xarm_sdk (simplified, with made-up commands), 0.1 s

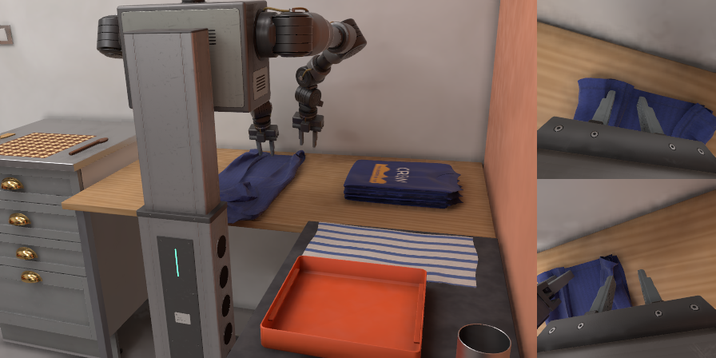R 645 -154 79, 33 9 -94, -3 -99 -11, 40. L 676 28 21, 32 1 -95, 3 -100 0, 39. Base. Camera -1286 -639 628, 89 30 -33, 31 -95 -4
right.set_servo_cartesian([644.5, -154.4, 78.8, -173.4, -18.8, -4.1])
right.set_gripper_position(309)
left.set_servo_cartesian([676.3, 27.7, 20.5, -179.8, -18.4, 1.9])
left.set_gripper_position(304)
base.move(0.0, 0.0, 0.0)

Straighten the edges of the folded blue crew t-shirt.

right.set_servo_cartesian([644.4, -154.6, 78.7, -173.4, -18.7, -4.1])
left.set_servo_cartesian([676.3, 27.8, 17.9, -179.8, -18.9, 1.9])
left.set_gripper_position(273)
base.move(-0.1, 0.0, 0.0)
